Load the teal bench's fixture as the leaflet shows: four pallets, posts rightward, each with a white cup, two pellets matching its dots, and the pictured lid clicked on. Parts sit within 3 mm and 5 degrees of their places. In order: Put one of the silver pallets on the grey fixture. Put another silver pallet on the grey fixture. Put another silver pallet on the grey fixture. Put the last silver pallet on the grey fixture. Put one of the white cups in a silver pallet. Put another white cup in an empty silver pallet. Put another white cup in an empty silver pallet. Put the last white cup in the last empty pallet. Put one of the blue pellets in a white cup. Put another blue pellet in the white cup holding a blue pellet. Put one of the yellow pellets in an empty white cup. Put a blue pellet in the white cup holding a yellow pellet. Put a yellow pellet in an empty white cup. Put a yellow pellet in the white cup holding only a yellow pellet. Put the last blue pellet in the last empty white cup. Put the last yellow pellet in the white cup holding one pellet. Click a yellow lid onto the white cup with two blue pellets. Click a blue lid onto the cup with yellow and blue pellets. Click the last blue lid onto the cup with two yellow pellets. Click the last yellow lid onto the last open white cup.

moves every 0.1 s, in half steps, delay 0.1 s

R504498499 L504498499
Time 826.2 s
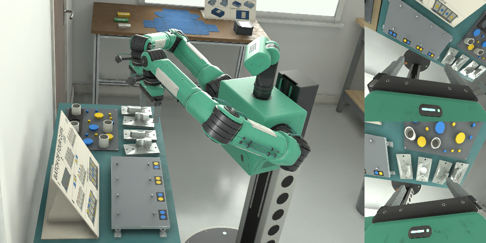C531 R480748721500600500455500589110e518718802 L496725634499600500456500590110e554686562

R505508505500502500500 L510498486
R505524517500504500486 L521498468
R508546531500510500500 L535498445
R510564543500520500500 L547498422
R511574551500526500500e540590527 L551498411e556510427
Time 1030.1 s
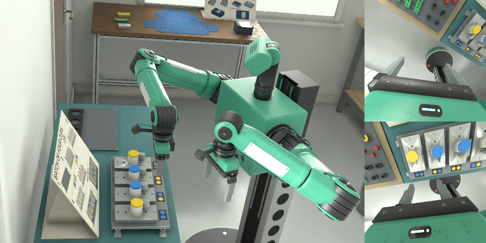C531 R509754591500600500488500599060e488697682 L553724533499600500456500590110e635707512

hold
hold
hold
hold
hold
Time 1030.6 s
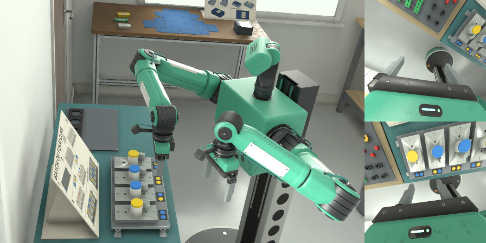C531 R509754591500600500488500599060e488697682 L553724533499600500456500590110e635707512

done
